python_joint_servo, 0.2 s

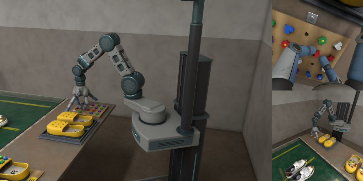R joints 62 -26 25 113 0 41 17, 431 -360 18, 1 0 -100, 60 -80 0, 19, tips 0 -19 157, 124 0 138, 0 19 157, -124 0 138. Torso joints 536. Base. Camera 451 1114 722, -24 -90 -37, -97 25 2
arm.servo_j([1.078, -0.445, 0.436, 1.980, -0.002, 0.720, 0.295])
arm.gripper.move(0.019)
arm.move_thumb(0.000, -0.019, 0.157)
arm.move_index(0.124, 0.000, 0.138)
arm.move_middle(0.000, 0.019, 0.157)
arm.move_ring(-0.124, 0.000, 0.138)
torso.move(0.536)
base.move(0.000, 0.000, 0.000)

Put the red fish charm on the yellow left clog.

arm.servo_j([1.078, -0.446, 0.440, 1.983, -0.002, 0.713, 0.296])
